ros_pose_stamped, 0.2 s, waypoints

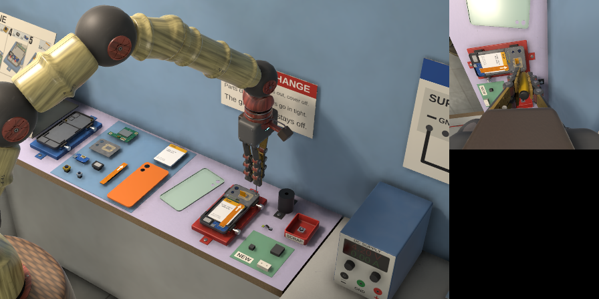R 687 -190 102, 2 0 -100, 100 0 2, 15. Camera -438 -1000 1280, 61 49 -62, 63 -78 0
pose: {position: {x: 0.6869, y: -0.1899, z: 0.1018}, orientation: {x: 0.709, y: 0.706, z: 0.007, w: 0.006}}
gripper: {position: 0.0145}

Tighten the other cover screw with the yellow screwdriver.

pose: {position: {x: 0.6870, y: -0.1899, z: 0.0999}, orientation: {x: 0.865, y: 0.502, z: 0.009, w: 0.005}}
gripper: {position: 0.0000}
